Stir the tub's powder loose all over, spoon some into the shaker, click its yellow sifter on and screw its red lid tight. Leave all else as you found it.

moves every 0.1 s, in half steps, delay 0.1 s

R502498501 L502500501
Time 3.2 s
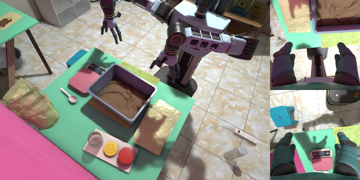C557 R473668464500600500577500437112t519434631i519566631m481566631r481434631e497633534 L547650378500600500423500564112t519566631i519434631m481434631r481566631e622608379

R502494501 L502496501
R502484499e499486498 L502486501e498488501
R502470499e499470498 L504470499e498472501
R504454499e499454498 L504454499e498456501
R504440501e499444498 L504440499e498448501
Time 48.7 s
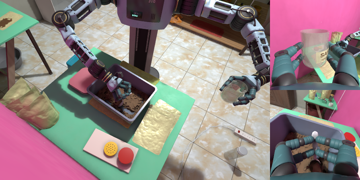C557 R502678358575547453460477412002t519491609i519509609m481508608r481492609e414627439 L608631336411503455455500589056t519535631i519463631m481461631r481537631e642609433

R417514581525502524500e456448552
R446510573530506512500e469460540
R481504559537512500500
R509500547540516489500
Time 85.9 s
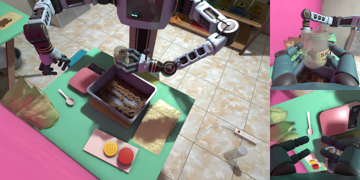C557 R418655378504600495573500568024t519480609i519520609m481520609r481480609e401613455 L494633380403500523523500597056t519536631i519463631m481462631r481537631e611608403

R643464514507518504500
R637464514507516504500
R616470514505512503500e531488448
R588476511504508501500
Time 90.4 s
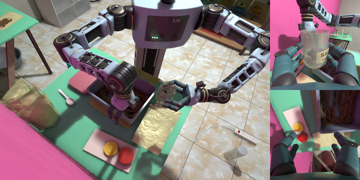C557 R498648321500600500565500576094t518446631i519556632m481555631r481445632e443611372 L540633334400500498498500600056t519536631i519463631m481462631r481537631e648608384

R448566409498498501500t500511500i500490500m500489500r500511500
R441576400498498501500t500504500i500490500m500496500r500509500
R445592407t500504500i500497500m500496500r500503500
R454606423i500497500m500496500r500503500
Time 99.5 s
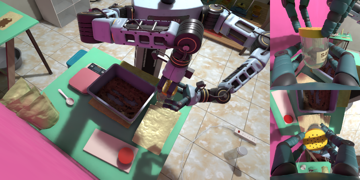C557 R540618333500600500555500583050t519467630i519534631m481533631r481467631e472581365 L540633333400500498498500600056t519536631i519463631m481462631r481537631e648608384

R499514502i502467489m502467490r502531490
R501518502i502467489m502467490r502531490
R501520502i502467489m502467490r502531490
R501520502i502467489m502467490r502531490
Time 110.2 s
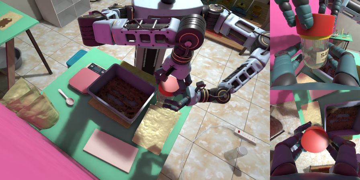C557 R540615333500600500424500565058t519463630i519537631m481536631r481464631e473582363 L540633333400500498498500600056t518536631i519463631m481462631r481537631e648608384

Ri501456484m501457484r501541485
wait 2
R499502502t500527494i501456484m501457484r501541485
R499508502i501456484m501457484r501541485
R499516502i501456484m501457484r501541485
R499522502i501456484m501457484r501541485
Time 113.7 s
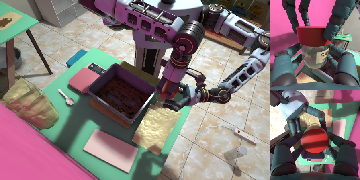C557 R540619333500600500437500423058t519463630i519537631m481536631r481464631e476563376 L540633333400500498498500600056t518536631i519463631m481462631r481537631e648608384

R499502502500648500500i502457484m502458484r502541485
R501502502499642498500i502457484m502458484r502541485
R501500502499604498500t499528494i502456483m502457483r502542484
R501500502i502456483m502457483r502543484
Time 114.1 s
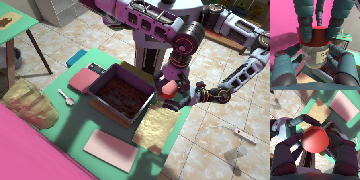C557 R540619333500600500400500491058t519463631i519537631m481536631r481464631e477562377 L540634333400500498498500600056t518536631i519463631m481462631r481537631e648608384

R499500502498524501500i502456483m502457483r502542484
Ri502456483m502457483r502542484
Ri502456483m502457483r502542484
Ri502456483m502457483r502542484
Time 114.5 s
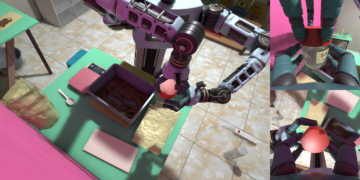C557 R540619333500600500400500508058t519463631i519537631m481536631r481464631e477561378 L540633333400500498498500600056t518536631i519463631m481462631r481537631e648608384

Ri502456483m502457483r502542484
Ri502456483m502457483r502542484
Rt500514498i501476495m501476495r501523495
R500500500499498498500t499500500i500500499m500501500r500501500
R500500500499476498500t500498500i500502500m500502500r500498500
R500500500500438500500t500496500i500504500m500504500r500496500
R499500502500400500500t500493500i500507500m500507500r500492500e491522482
R499500502500378500500t500493500m500507500r500492500
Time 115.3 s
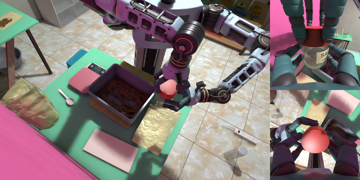C557 R540619333500600500400500497064t519460631i519540631m481540631r481461631e477562377 L540633333400500498498500600056t518536631i519463631m481462631r481537631e648608384

R499500502500368500500t500497500i500503500m500505500r500495500
R499500502500366500500m500502500r500499500e490528478
R499498502500366500500
R499498502500366500500
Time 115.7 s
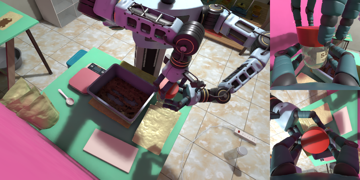C557 R540619333500600500419500441075t519454631i519545631m481545631r481454631e475566374 L540633334400500498498500600056t518536631i519463631m481462631r481537631e648608384

R499498502500366500500e493526481
R499500502500366500500
R499500502500366500500
R499500502500366500500e497526482
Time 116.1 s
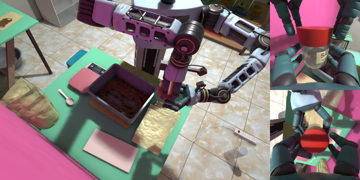C557 R540619333500600500489500401074t519455631i519545631m481546631r481455631e473570371 L540633333400500498498500600056t518536631i519463631m481462631r481537631e648608384

R501500502500366500500
R499498502500366500500e498522486
R499500502500388500500
R499500502500428500500
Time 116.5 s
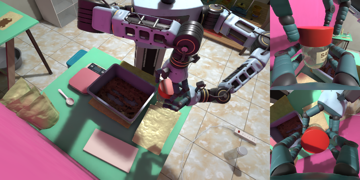C557 R540619333500600500559500419074t519455631i519545631m481546631r481455631e473574368 L540633333400500498498500600056t518536631i519463631m481462631r481537631e648608384

Rt500513500i500487500m500488500r500512500
hold
R501498502500500500500t500506500i500494500m500493500r500507500
R499498502500504500500t500508499i500486499m500487499r500512499
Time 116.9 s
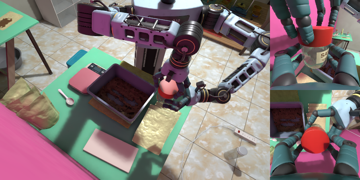C557 R540619333500600500581500442061t519462631i519539631m481539631r481462631e472576367 L540633333400500498498500600056t518536631i519463631m481462631r481537631e648608384

R499498502500528500500t500521496i500467492m500468493r500531493
R499498502500570500500t500533490i500452481m500452482r500547482e504486507
R499498502500610500500i500452480m500452481r500547481
R499498502500634500500t500529492i500455483m500456484r500543484e506474515
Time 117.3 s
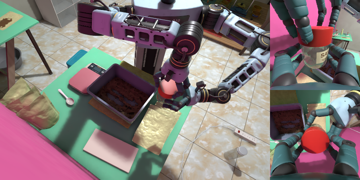C557 R540619333500600500573500432057t519464630i519537631m481537631r481464631e472575368 L540633333400499498498500600056t518536631i519463631m481462631r481537631e648608384

R499498502500642500500
R499498502500646500500t499528493i500456484m500457485r500542485e509474518
R499498502500646500500t499527493i500457484
R501498502499646498500m500458485r500541485e512472520
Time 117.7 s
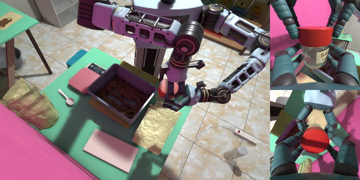C557 R540620333500600500507500400057t520464630i519537631m481537631r481464631e473571370 L540633333400500498498500600056t518536631i519463631m481462631r481537631e648608384

R501496502499646498500
R499496502499646498500
R499498502499646498500e514472521
R499498502499646498500
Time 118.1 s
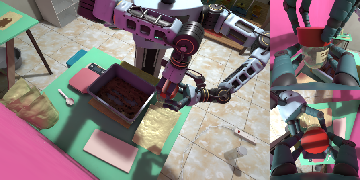C557 R540620333500600500441500419057t519464630i519537631m481537631r481464631e475567373 L540633333400500498498500600056t518536631i519463631m481462631r481537631e648608384

R499496502500622500500
R499496502500580500500
hold
R498498501499516498500
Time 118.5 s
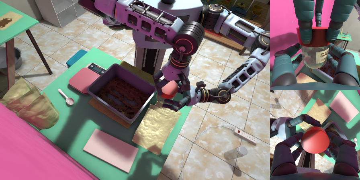C557 R540620333500600500402500480057t519464630i519537631m481537631r481464631e477563376 L540633334400500499499500600056t518535631i519463631m481462631r481537631e648607384

Lt500472492i501548481m501549481r501455483
hold
R501496502
hold
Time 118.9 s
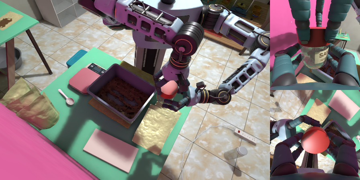C557 R540620333500600500401500488057t519464630i519537631m481537631r481464631e476563376 L540633334400500501501500600056t518535630i519462631m481461631r481536631e647607383

hold
Lt500478495i501538488m501538489r501465490
R496496501 L498500501502492501500t500493499i500514498m500514498r500488498
R484496502 Lt500501500i500499500m500499500r500501500
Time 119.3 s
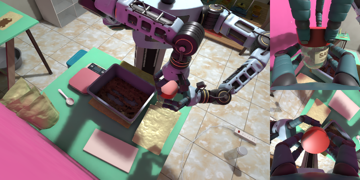C557 R540620333500600500401500488057t519464630i519537631m481537631r481464631e476563376 L540633334400500501501500600057t518535630i519462631m481461631r481536631e647607383

R465496501e478494510 Lt500503500i500497500m500497500r500503500
R436494501 L501500502t500504500i500495500m500495500r500504500
R409494500 Lt500516500i500485499m500485499r500515500
R390498499 Lt500515501i500488500m500487500
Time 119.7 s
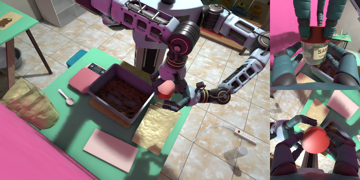C557 R536619333501600500400501490057t519464630i519537631m481537631r481464631e473562378 L540634333400499499499499600064t518538630i519459631m481457631r481539630e648608384

R380504494 Lt500510501i500493500m500494500r500509501
R379518484e412540512 Lt500502500r500503500
R380534473 Lm500502500
R383552460
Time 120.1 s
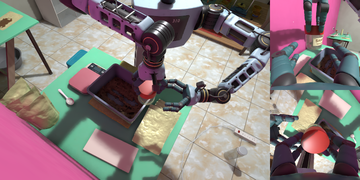C557 R518620332501600500400501491057t519464630i519537631m481537631r481464631e459565381 L540633334400499498498499600089t518553631i519448631m481446631r481552631e648608384

R387564452e438562492
R390572447e447566488
R391576445e451574487
R391576445
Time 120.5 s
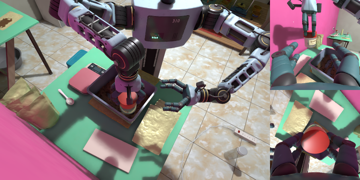C557 R502627326501600500400501491057t519464630i519537631m481537631r481464631e448574381 L540633333400499498498499600088t518552631i519448631m481448631r481552631e648608384

R391576445
R393576444499500502500
R396578446e480556489
R405588448
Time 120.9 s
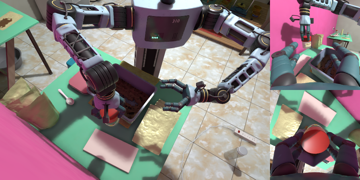C557 R483641315501600501400501491057t519464630i519537631m481537631r481464631e442584380 L540633333400499498498499600088t518552631i519448631m481448631r481552631e648608384

R414600453i501457484m501458485r501541485
R438616463i501457484m501458485r501541485
R459628472i501457484m501458485r501541485
R478634481i501457485m501458485r501541486
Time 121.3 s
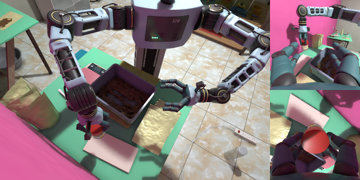C557 R469656307501600501400501491057t519464630i519537631m481537631r481464631e440593378 L540633333400499498498499600088t518552631i519448631m481448631r481552631e648608384

R486632485i501457485m501458485r501541486
R492612492i501457484m501458485r501541485
R497586497i501457484m501458485r501541485
R500554500i501457484m501458485r501541485
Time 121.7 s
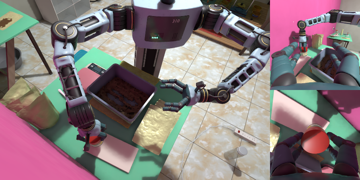C557 R466674304500600501400500491057t519464630i519537631m481537631r481464631e441601374 L540633333400499498498499600088t518552631i519448631m481448631r481552631e648608384

R502532501i501457484m501458485r501541485
R502516501i501457484m502458485r502541485
Ri502457484m502458485r502541485
Ri502457484m502458485r502541485
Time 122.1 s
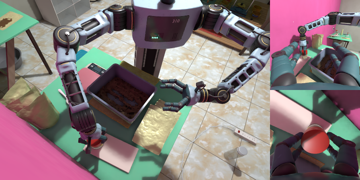C557 R466684304500600500400500491057t519464630i519537631m481537631r481464631e442604373 L540633334400499498498499600088t518552631i519448631m481448631r481552631e648608384

Ri502457484m502458485r502541485
Ri502457484m502458485r502541485
Ri502457484m502458485r502541485
Rt499514498i501477496m501477496r501522496
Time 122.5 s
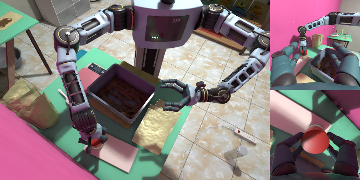C557 R466684304500600500400500491058t519464630i519538631m481537631r481463631e442604372 L540633334400499498498499600088t518552631i519448631m481448631r481552631e648608384

Rt500499500i500500499m500501500r500501500
R501496502499498498500t500498500i500502500m500502500r500498500
R501486502t500497500i500504500m500504500r500496500
R501466504t500490500i500509500m500509500r500490500
R501440504t499485500i500515500m500515500r500485500
R506416513t499489500i500510500m500510500r500490500
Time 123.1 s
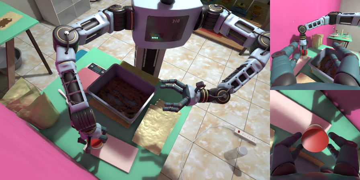C557 R466683303500600500400500490068t519458630i519542631m481542631r481458631e442604373 L540633333400499498498499600088t518552631i519448631m481448631r481552631e648608384

R515398523t499496500i500504500m500504500
R523390539r500499500
R531384552
R531394554
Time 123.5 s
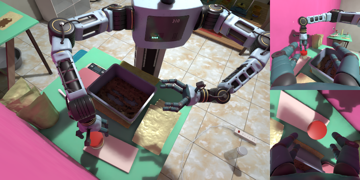C557 R467668306501600499400501490087t518448631i519551631m481551631r481449631e439599377 L540633333400499498498499600088t518552631i519448631m481448631r481552631e648608384

R529412546
R522440533e497476511
hold
hold
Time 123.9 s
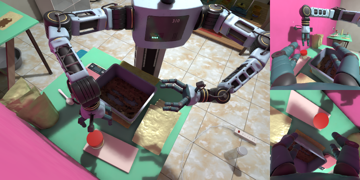C557 R472653314501600499400500490087t518448631i519551631m481551631r481449631e435595382 L540633334400499498498499600088t518552631i519448631m481448631r481552631e648608384

hold
hold
hold
hold
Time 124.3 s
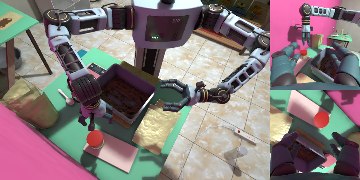C557 R472652314501600500400501490087t518448631i519551631m481551631r481449631e435593382 L540633333400499498498499600088t518552631i519448631m481448631r481552631e648608384

hold
hold
hold
hold
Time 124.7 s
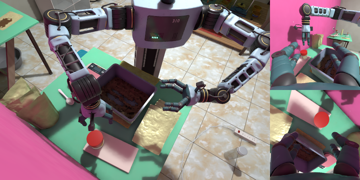C557 R472652314501600500400501490087t518448631i519551631m481551631r481449631e436593382 L540633333400499498498499600088t518552631i519448631m481448631r481552631e648608384

done
